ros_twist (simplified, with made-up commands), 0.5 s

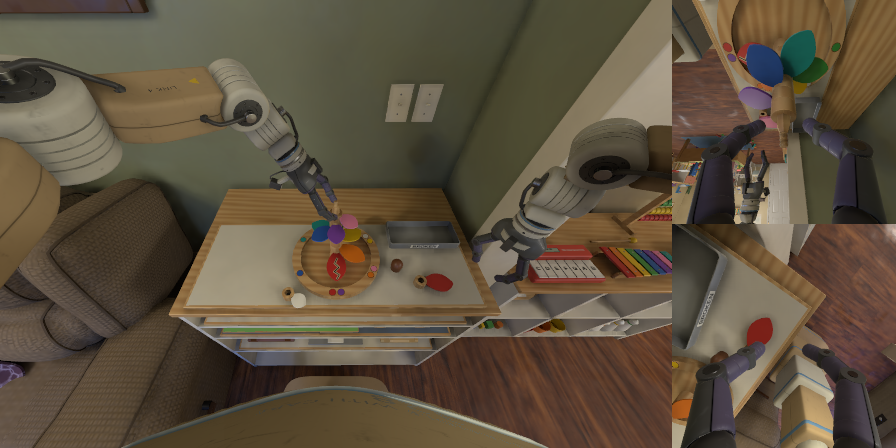R 370 -365 163, 0 0 -100, -86 -52 0, 43, tips 0 -30 146, 0 29 147. L 490 7 247, 1 -50 -87, 100 2 0, 43, tips 0 30 146, 0 -30 147. Base. Head 0 49. Camera 95 -2 634, 66 0 -75, 0 -100 0

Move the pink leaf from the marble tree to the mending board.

right_twist: {linear: {x: 0.000, y: 0.000, z: 0.000}, angular: {x: 0.00, y: 0.00, z: 0.00}}
right_gripper: {position: 0.043}
right_thumb: {thumb_x: 0.000, thumb_y: 0.000, thumb_z: 0.000}
right_index: {index_x: 0.000, index_y: 0.000, index_z: 0.000}
left_twist: {linear: {x: 0.001, y: -0.007, z: -0.035}, angular: {x: 0.00, y: 0.01, z: -0.02}}
left_gripper: {position: 0.013}
left_thumb: {thumb_x: 0.000, thumb_y: -0.021, thumb_z: 0.000}
left_index: {index_x: 0.000, index_y: 0.027, index_z: -0.004}
cmd_vel: {linear: {x: 0.000, y: 0.000}, angular: {z: 0.000}}
head: {pan: 0.00, tilt: 0.00}
